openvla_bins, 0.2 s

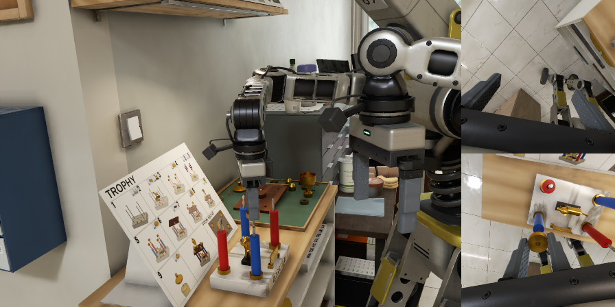R 48 122 888, 6 97 25, -6 -25 97, 29. L 210 73 579, 6 97 25, -18 -24 96, 110. Base. Camera 535, -6 -97 -25

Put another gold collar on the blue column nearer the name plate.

129 133 130 128 128 128 48 128 128 128 128 128 128 255 128 128 128
